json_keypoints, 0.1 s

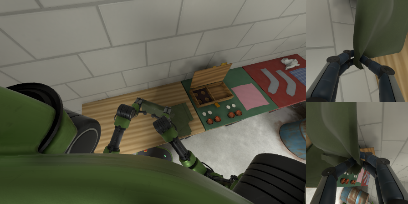R 408 -10 313, 88 -9 -47, 47 -4 88, 0, tips 0 -8 143, 12 8 146, -12 7 147. L 428 192 312, 88 -9 -47, -47 5 -88, 0, tips 0 12 142, 12 -5 147, -12 -6 145. Base. Camera 93 17 1004, 45 11 -89, 25 -97 0
{"right": {"points": [303.1, 0.9, 369.8, 403.8, -9.8, 304.6, 413.1, -10.7, 322.2], "thumb": [0.0, -8.3, 142.7], "index": [11.5, 8.2, 146.3], "middle": [-11.5, 7.4, 146.6]}, "left": {"points": [322.9, 202.4, 368.5, 423.5, 192.4, 303.0, 432.9, 191.5, 320.6], "thumb": [0.0, 11.8, 142.2], "index": [11.5, -5.0, 146.9], "middle": [-11.5, -5.8, 145.5]}, "base": [0.0, 0.0, 0.000]}

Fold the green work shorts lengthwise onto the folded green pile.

{"right": {"points": [302.8, 0.3, 370.0, 403.5, -10.5, 304.9, 412.9, -11.3, 322.5], "thumb": [0.0, 18.2, 126.8], "index": [11.5, -16.3, 132.8], "middle": [-11.5, -17.6, 132.6]}, "left": {"points": [321.9, 202.4, 368.8, 422.5, 192.5, 303.4, 431.9, 191.5, 321.0], "thumb": [0.0, -14.1, 127.9], "index": [11.5, 21.3, 131.5], "middle": [-11.5, 16.4, 132.3]}, "base": [0.1, 2.3, -0.038]}
